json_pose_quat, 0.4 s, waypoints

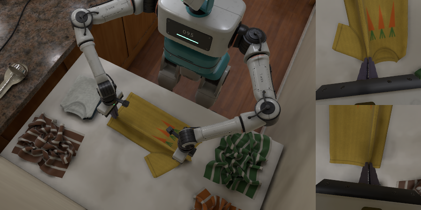R 487 -194 842, 1 1 -100, 100 -6 0, 3. L 511 191 841, 0 0 -100, -100 6 0, 4. Base. Camera 877 272 2121, -38 -22 -90, -49 87 0
{"right": {"position": [0.487, -0.194, 0.842], "rotation": [0.000, -0.729, -0.685, -0.004], "gripper": 0.003}, "left": {"position": [0.511, 0.191, 0.841], "rotation": [0.000, 0.685, -0.728, 0.001], "gripper": 0.004}, "base": [0.000, 0.000, 0.000]}

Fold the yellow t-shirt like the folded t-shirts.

{"right": {"position": [0.470, -0.194, 0.885], "rotation": [0.001, -0.729, -0.685, -0.002], "gripper": 0.000}, "left": {"position": [0.493, 0.192, 0.884], "rotation": [0.001, 0.685, -0.728, -0.001], "gripper": 0.000}}
